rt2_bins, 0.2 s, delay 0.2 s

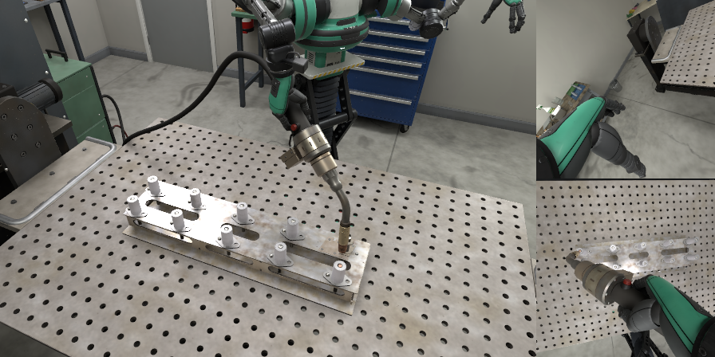R 499 -482 428, 13 73 -68, -7 -67 -74, 5, tips 21 47 120, 18 78 124, 4 56 124, -12 61 121, -28 65 109. L 370 466 459, 0 0 -100, -100 0 0, 96, tips 15 12 123, 21 -106 124, 4 -106 125, -13 -107 122, -28 -104 102. Base. Camera 1149 -982 916, -66 39 -64, 52 86 0

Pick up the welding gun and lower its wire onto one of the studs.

0 131 128 120 127 128 128 255 128 128 128 128 128 128 128 128 128 128 128 128 128 128 128 128 128 128 128 128 128 0 128 128 128 128 128 128 128 128 128 128 128 128 128 128 128 128 128 128
